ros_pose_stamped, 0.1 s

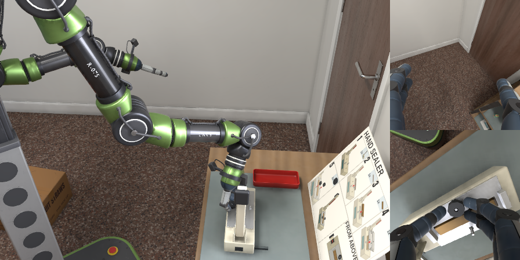R 439 -366 88, 0 -1 -100, 91 41 0, 26, tips 0 -22 145, 12 21 146, -12 21 147. L 470 206 301, 78 26 -57, 31 -95 0, 126, tips 0 75 145, 12 -74 147, -12 -74 147. Base. Camera -88 -1039 1010, 41 69 -60, 84 -54 -3
right_pose: {position: {x: 0.4395, y: -0.3662, z: 0.0876}, orientation: {x: 0.542, y: 0.840, z: -0.002, w: 0.001}}
right_gripper: {position: 0.0262}
right_thumb: {thumb_x: 0.0000, thumb_y: -0.0223, thumb_z: 0.1451}
right_index: {index_x: 0.0115, index_y: 0.0212, index_z: 0.1463}
right_middle: {middle_x: -0.0115, middle_y: 0.0209, middle_z: 0.1466}
left_pose: {position: {x: 0.4698, y: 0.2055, z: 0.3010}, orientation: {x: -0.876, y: -0.140, z: -0.455, w: 0.074}}
left_gripper: {position: 0.1261}
left_thumb: {thumb_x: 0.0000, thumb_y: 0.0752, thumb_z: 0.1454}
left_index: {index_x: 0.0115, index_y: -0.0740, index_z: 0.1466}
left_middle: {middle_x: -0.0115, middle_y: -0.0741, middle_z: 0.1465}
base: {forward: 0.0000, left: 0.0000, turn_left: 0.000}

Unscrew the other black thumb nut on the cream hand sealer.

right_pose: {position: {x: 0.4394, y: -0.3662, z: 0.0879}, orientation: {x: 0.539, y: 0.842, z: -0.002, w: 0.001}}
right_gripper: {position: 0.0219}
right_thumb: {thumb_x: 0.0000, thumb_y: -0.0193, thumb_z: 0.1451}
right_index: {index_x: 0.0115, index_y: 0.0172, index_z: 0.1463}
right_middle: {middle_x: -0.0115, middle_y: 0.0169, middle_z: 0.1466}
left_pose: {position: {x: 0.4701, y: 0.2055, z: 0.3009}, orientation: {x: -0.876, y: -0.140, z: -0.456, w: 0.074}}
left_index: {index_x: 0.0115, index_y: -0.0741, index_z: 0.1465}
